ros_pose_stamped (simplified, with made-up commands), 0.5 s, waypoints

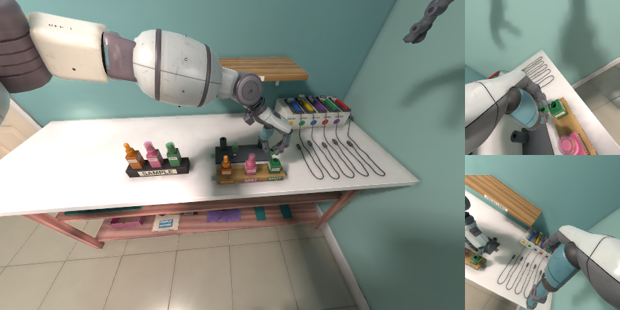R 556 -464 464, 0 0 -100, 100 0 0, 119, tips 21 -14 152, 30 130 154, 6 130 155. L 635 -195 123, 1 0 -100, 0 100 0, 11, tips 22 -43 152, 33 -75 154, 8 -74 154. Base. Head -5 45. Camera 227 -8 519, 70 -7 -71, -10 -100 0
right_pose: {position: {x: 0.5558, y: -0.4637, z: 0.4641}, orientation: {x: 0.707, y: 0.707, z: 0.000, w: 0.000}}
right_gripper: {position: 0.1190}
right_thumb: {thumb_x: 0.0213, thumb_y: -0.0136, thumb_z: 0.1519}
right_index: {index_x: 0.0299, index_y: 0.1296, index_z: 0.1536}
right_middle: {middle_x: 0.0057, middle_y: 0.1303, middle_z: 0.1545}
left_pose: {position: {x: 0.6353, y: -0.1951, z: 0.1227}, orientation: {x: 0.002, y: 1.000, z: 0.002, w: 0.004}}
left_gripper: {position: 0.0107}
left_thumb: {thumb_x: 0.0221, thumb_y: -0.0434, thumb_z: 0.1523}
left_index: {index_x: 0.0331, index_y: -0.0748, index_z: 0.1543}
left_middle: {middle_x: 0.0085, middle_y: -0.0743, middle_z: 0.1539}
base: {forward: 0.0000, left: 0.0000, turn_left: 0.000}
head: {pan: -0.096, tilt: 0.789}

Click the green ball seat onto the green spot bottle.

right_pose: {position: {x: 0.5562, y: -0.4636, z: 0.4634}, orientation: {x: 0.707, y: 0.707, z: 0.000, w: 0.000}}
right_index: {index_x: 0.0300, index_y: 0.1295, index_z: 0.1536}
right_middle: {middle_x: 0.0057, middle_y: 0.1302, middle_z: 0.1545}
left_pose: {position: {x: 0.6096, y: -0.2087, z: 0.1189}, orientation: {x: 0.006, y: 1.000, z: 0.002, w: -0.001}}
left_gripper: {position: 0.0000}
left_thumb: {thumb_x: 0.0231, thumb_y: -0.0591, thumb_z: 0.1473}
left_index: {index_x: 0.0323, index_y: -0.0651, index_z: 0.1514}
left_middle: {middle_x: 0.0085, middle_y: -0.0653, middle_z: 0.1499}
base: {forward: -0.0001, left: 0.0001, turn_left: 0.000}
